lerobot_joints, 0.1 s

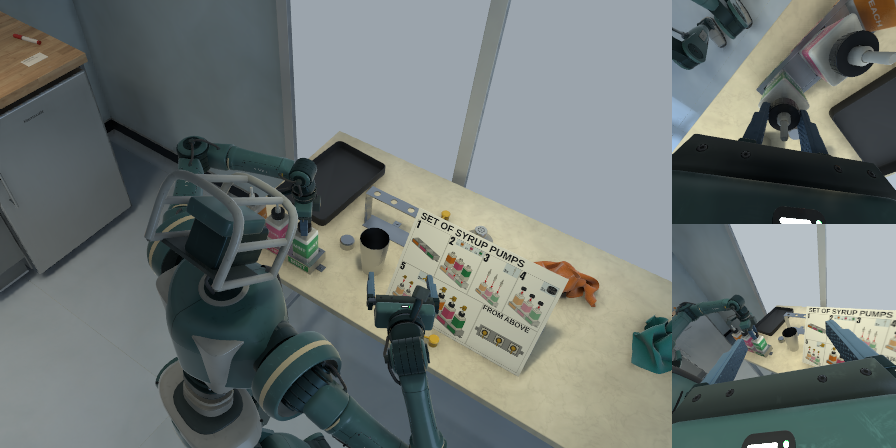R joints 29 55 33 143 -76 78 16, 320 -211 444, 64 73 -23, 75 -67 -3, 110. L joints 92 58 -92 113 -89 90 -167, 418 245 155, 0 1 -100, 67 74 0, 39. Torso joints 385. Base. Camera -266 -681 1420, 44 51 -74, 77 -64 1
{"right_j1.pos": 28.8, "right_j2.pos": 55.2, "right_j3.pos": 32.6, "right_j4.pos": 143.0, "right_j5.pos": -75.8, "right_j6.pos": 77.9, "right_j7.pos": 16.0, "right_grip.pos": 100, "left_j1.pos": 92.0, "left_j2.pos": 57.7, "left_j3.pos": -91.8, "left_j4.pos": 113.4, "left_j5.pos": -89.2, "left_j6.pos": 89.8, "left_j7.pos": -166.8, "left_grip.pos": 35, "t1.pos": 385.1, "forward.pos": 0.0, "left.pos": 0.0, "turn_left.pos": 0.0}

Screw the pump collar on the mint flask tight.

{"right_j1.pos": 28.8, "right_j2.pos": 55.2, "right_j3.pos": 32.5, "right_j4.pos": 143.0, "right_j5.pos": -75.8, "right_j6.pos": 77.9, "right_j7.pos": 16.1, "right_grip.pos": 100, "left_j1.pos": 92.0, "left_j2.pos": 57.2, "left_j3.pos": -91.9, "left_j4.pos": 112.8, "left_j5.pos": -88.9, "left_j6.pos": 90.3, "left_j7.pos": -166.8, "left_grip.pos": 49, "t1.pos": 385.1, "forward.pos": 0.0, "left.pos": -0.1, "turn_left.pos": 0.0}
